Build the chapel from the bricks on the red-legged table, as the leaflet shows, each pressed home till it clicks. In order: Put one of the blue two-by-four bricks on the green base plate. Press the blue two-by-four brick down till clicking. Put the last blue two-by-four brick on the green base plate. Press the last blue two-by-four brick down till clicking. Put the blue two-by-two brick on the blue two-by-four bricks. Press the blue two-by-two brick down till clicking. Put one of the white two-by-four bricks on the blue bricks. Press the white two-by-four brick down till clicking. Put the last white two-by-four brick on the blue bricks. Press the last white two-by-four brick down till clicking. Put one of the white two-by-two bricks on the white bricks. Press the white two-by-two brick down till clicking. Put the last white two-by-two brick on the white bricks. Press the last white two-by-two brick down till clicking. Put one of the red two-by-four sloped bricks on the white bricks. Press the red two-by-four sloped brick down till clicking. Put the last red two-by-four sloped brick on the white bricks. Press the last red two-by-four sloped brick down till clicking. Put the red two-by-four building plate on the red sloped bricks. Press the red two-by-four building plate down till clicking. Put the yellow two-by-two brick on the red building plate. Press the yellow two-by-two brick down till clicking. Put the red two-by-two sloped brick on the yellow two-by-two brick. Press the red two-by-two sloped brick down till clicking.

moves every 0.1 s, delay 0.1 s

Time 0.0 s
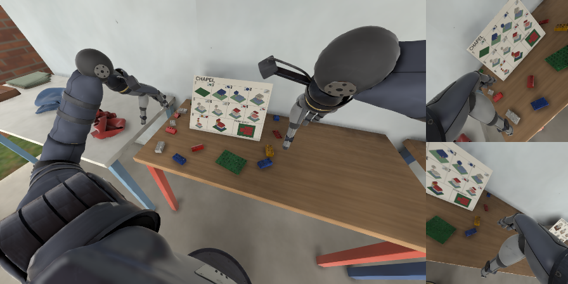C546 R550563321500600500553500585096t515488623i521606624m504606625r487607622l472604602e605524256 L443579364501600500448500415096t515512623i521394624m504394625r487393622l472396602e388586304 E532546

hold
R500498500 L500498500
R500493500e500493500 L500493500e500493500
R500487500e500486500 L500487500e500487500
R500481499e500481500 L500481499e500481500
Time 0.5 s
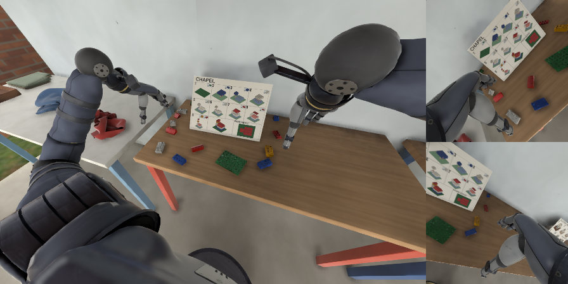C546 R550563321500600500553500585096t515488623i521606624m504606625r487607622l472604602e605525256 L442579364501600500448500415096t515512623i521394624m504394625r487393622l472396602e388586304 E532546

R500476499e500479500 L500476499e500477501
R500473500e499476499 L500473499e499474502
R500478500e500479499 L501478500e500478501
R500481500e500481500 L500481500e500481500
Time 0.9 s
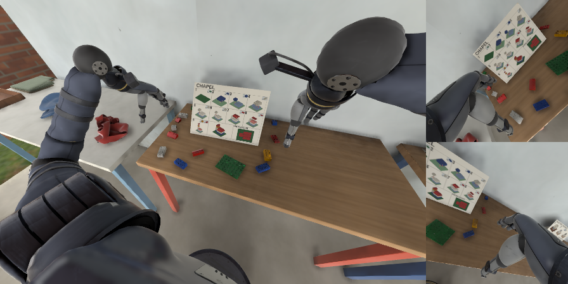C546 R550561321500600500553500585096t515488623i521606624m504606625r487607622l472604602e605524256 L442577364501600500447500415096t515512623i521394624m504394625r487393622l472396602e388585305 E532546

R500482500e501482500 L500482500e500482499
R501481500e500481500 L500481500e500481500
R500480499e500481500 L500480500e500481500
R500480499e500480500 L500480500e500480500
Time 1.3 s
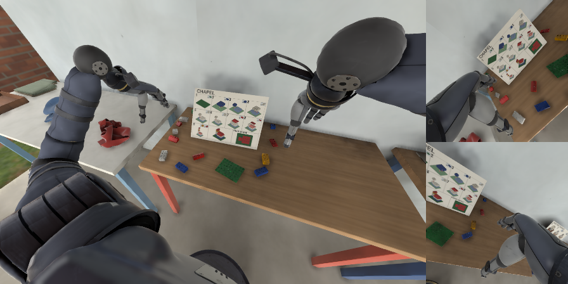C546 R550561321500600500553500585096t515488623i521606624m504606625r487607622l472604602e605524256 L442577364501600500448500415096t515512623i521394624m504394625r487393622l472396602e388585305 E532546

R500481500e500480500 L500480500e500481500
R500482500e500481500 L500481500e500482500
R500481500e500482500 L500482500e500482500
R500482500e500482500 L500483500e500482499
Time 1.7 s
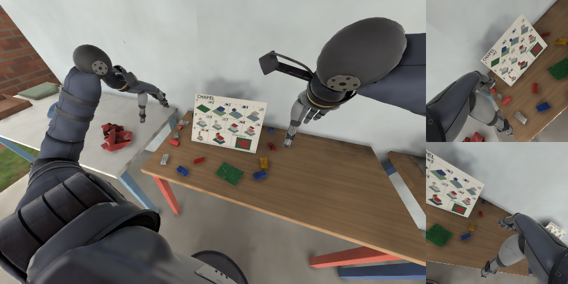C546 R550561321500600500553500585096t515488623i521606624m504606625r487607622l472604602e605524256 L442577364501600500447500415096t515512623i521394624m504394625r487393622l472396602e388585305 E532546

R500482500e500481500 L500482499e500482499
R500484500e501482500 L500483499e501483499
R500489499e501486501 L501488500e501488498
R501495499 L501495500
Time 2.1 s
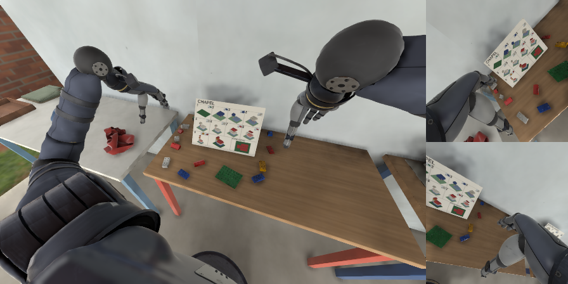C546 R550563321500600500553500585096t515488623i521606624m504606625r487607622l472604602e605524256 L443579364501600500448500415096t515512623i521394624m504394625r487393622l472396602e388586305 E532546

R501499500
hold
hold
hold
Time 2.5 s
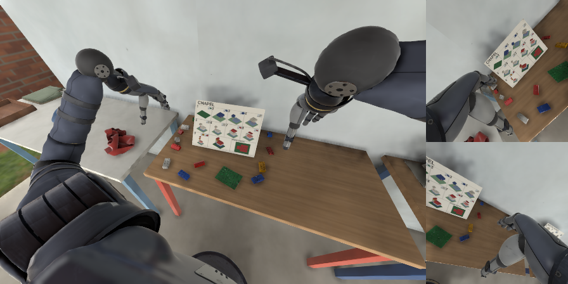C546 R550563321500600500553500585096t515488623i521606624m504606625r487607622l472604602e605524256 L443579364501600500448500415096t515512623i521394624m504394625r487393622l472396602e388586304 E532546

E498501
E483505
E454513
L500500500 E420523
E391531
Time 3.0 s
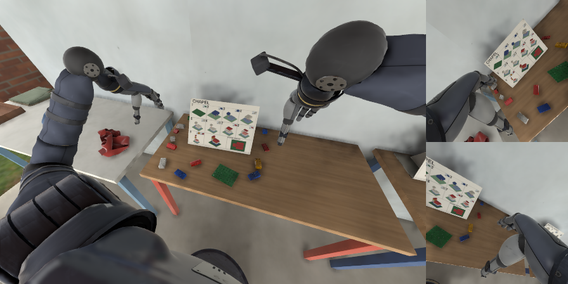C548 R539562327500600500543500590096t515488623i521606624m504606625r487607622l472604602e601523268 L428578358501600500457500410096t515512623i521394624m504394625r487393622l472396602e381585292 E525548

E375536
E374536
E389532
E419523
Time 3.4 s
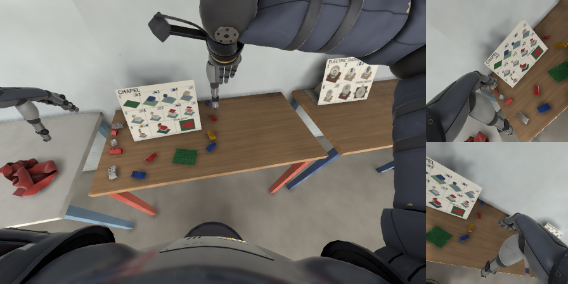C556 R492560337500600500498500600096t515488623i521606624m504606625r487607622l472604602e574521313 L379576316501600500502500400096t515512623i521394624m504394625r487393622l472396602e365583236 E499555

hold
hold
hold
hold
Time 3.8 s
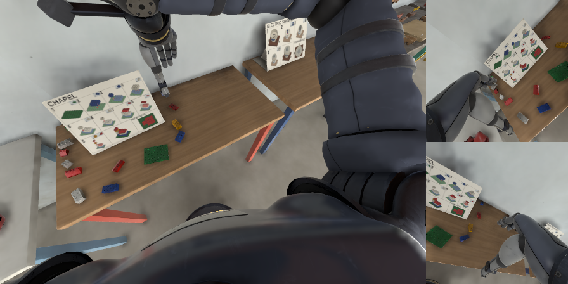C560 R464559333500600500471500596096t515488623i521606624m504606625r487607622l472604602e549520332 L360574281501600500529500404096t515512623i521394624m504394625r487393622l472396602e369581201 E483560

hold
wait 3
Li499500500m500513500r500505501
Li496500500m500539491r500528499l501515506
Li495500500m501556468r501560478l505546502
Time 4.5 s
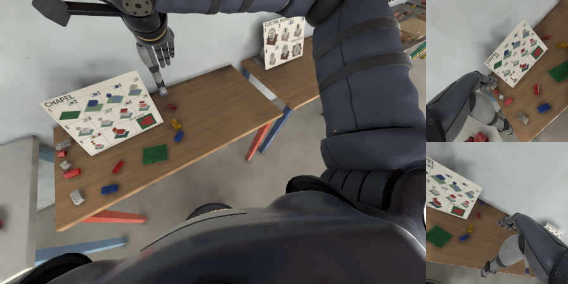C560 R463559333500600500471500596096t515488623i521606624m504606625r487607622l472604602e548519332 L360574280501600500530500405096t515512623i521394624m504397625r487394622l472396602e369581200 E483560

Li495500500m502546454r502558452l507563477
Lm502522460r504533448l506546454
Lr502507467l503517460
Li500499500l501500478
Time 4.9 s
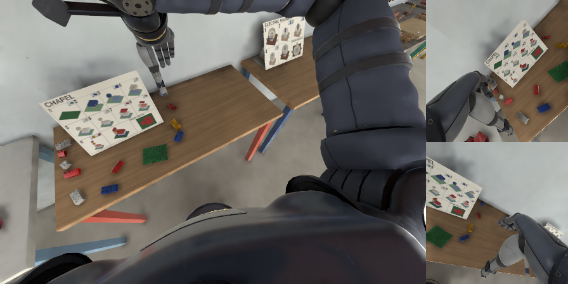C560 R463559333500600500471500596096t515488623i521606624m504606625r487607622l472604602e548519332 L360574280501600500530500405071t515512623i515395624m506456581r490460578l478461582e369581200 E483560

Lr500500498
Lr500500499
L503502502t500494502i500506502
L511509508500502500500t500491502i500509502l500500499
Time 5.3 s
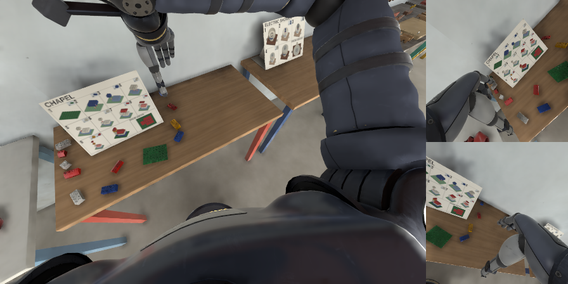C560 R463559333500600500471500596096t515488623i521606624m504606625r487607622l472604602e548519332 L360574280501600500530500405071t515512623i515395624m506456574r490460567l479461560e369581200 E483560

L519518516500504500500t500486503i500514503m500500498r500500498l500500498
L527526523500505500500t500497500i500503500m499500500r499500500l500500499
L532530528500506500500t500499499i500501499m500500501r500500501
L533532529500507500500t500501499m500500501r500500501l500500501
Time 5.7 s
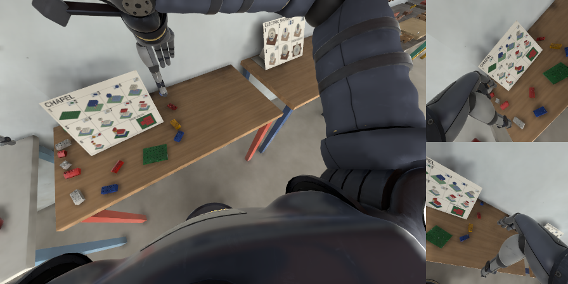C560 R463558333500600500471500596096t515488623i521606624m504606625r487607622l472604602e548519332 L369584288501600500524499403055t515502625i515406626m506456574r490460565l479461559e369582201 E483560

L533532529501507500500t500494501i500505501
L533533529501508500500t501477501i501522501m500500497r500500497l500500498
L533532529501508500500t500499500i500502500m500500499r500500499l501500500e498505520
L533532530501507499500t500494500i500506500m500500498r500500499l501500499e503517527
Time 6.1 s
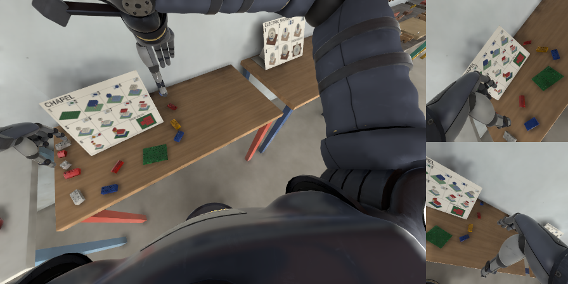C560 R463558333500600500471500596096t515488623i521606624m504606625r487607622l472604602e548519332 L382596300500600499514499401045t516495626i515413627m506456574r490460565l478461559e367580205 E483560

L533532530501507499500t499512498i499486498m500500502r500500502l500500501e510528532
L533532531501507500500l500500501
L533532531501507500500
L533531530501506500500
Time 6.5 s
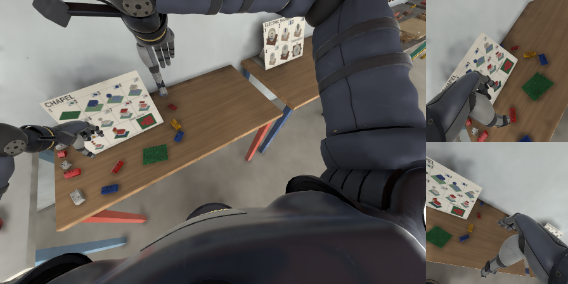C560 R463559333500600500471500596096t515488623i521606624m504606625r487607622l472604602e548520332 L396611313500600499503499400050t515497625i515408626m506456574r490460566l479461559e371590218 E483560

L533532530501506500500
L533532530501507500500
L533532530501507500500
L532532530501507500500
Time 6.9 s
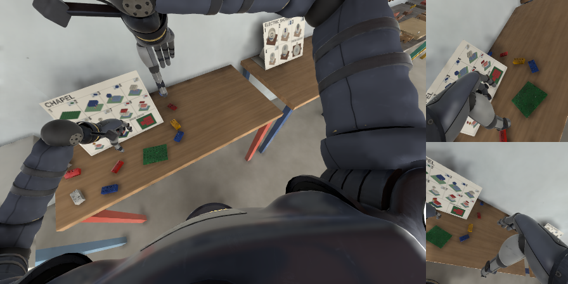C560 R463559333500600500471500596096t515488623i521606624m504606625r487607622l472604602e548520332 L413627328500600500492500400054t515500624i515406625m506456575r490460566l479461560e382604235 E483560

L532532529500507500500
L532532529500506500500
L532533530501506500500
L532533530501507500500
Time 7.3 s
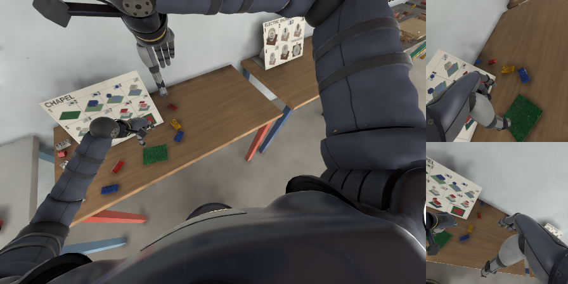C560 R463559333500600500471500596096t515488623i521606624m504606625r487607622l472604602e548520332 L425639339500600499483499402054t515500624i515406625m506456575r490460566l479461560e391609243 E483560

L532533529501507500500
L532533528501506500500
L530530525501505500500
L523523519501504500500
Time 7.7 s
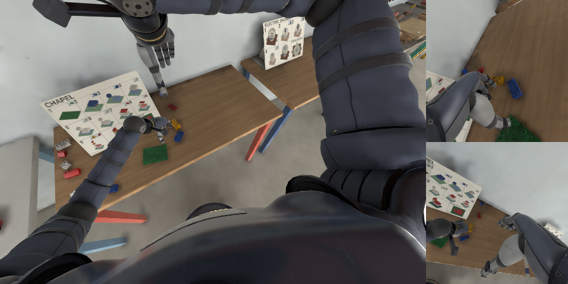C560 R463559333500600500471500596096t515488623i521606624m504606625r487607622l472604602e548520332 L439654352500600499472499404054t515500624i515406625m506456575r490460566l479461560e403613255 E483560

L514515512501503500500
L506506505
hold
hold
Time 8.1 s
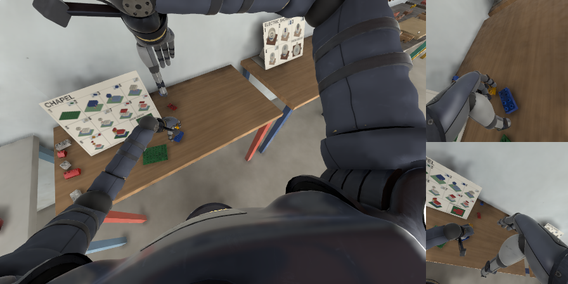C560 R463559333500600500471500596096t515488623i521606624m504606625r487607622l472604602e548520332 L447661357500600500468500405054t515500624i515406625m506456575r490460566l479461560e409614260 E483560

hold
L502507505
L504514508500501500500
L503517506
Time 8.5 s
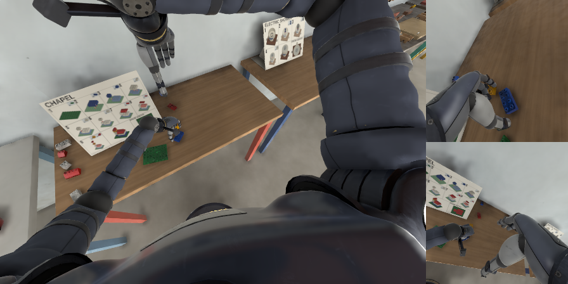C560 R463559333500600500471500596096t515488623i521606624m504606625r487607622l472604602e548520332 L447662358500600500468500405054t515500624i515406625m506456575r490460566l479461560e410614261 E483560

L500517502
L500516500
L500513499
L500508499
